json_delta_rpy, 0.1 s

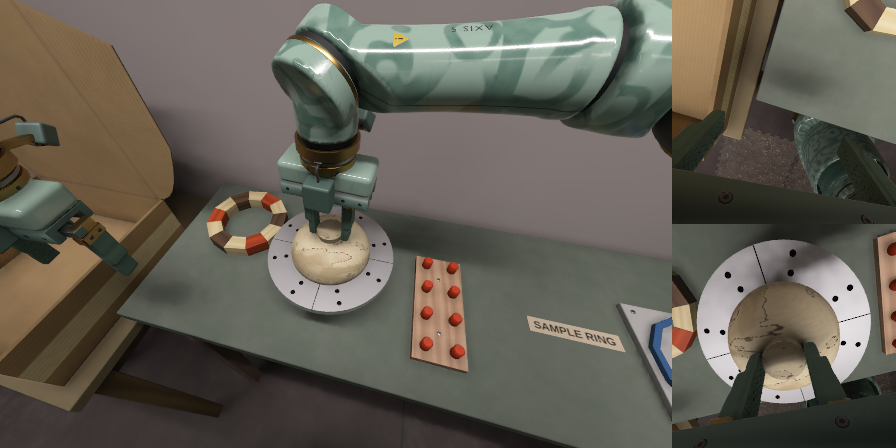R 487 58 141, -1 0 -100, -16 -99 0, 39. L 379 370 149, 0 0 -100, 0 -100 0, 110. Base. Camera 248 12 431, 65 10 -76, 15 -99 0

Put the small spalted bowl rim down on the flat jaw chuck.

{"right": {"grip": 0.72}}
